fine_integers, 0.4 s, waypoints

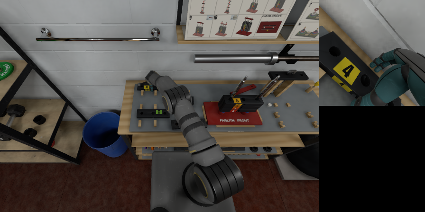R 663 208 32, 0 0 -100, 100 -1 0, 68, tips 13 -1 104, 18 80 105, 3 80 106. Base. Head 0 57. Camera 11 158 787, 54 0 -84, 0 -100 0
66276,20779,3160,22345,22056,0,6809,1262,-97,10447,1794,7973,10547,306,7969,10555,0,0,0,10,9984

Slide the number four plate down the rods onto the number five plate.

66270,20820,2470,22330,22049,50,6602,1266,202,10446,1796,7725,10546,304,7711,10555,-9,36,-1,7,9983
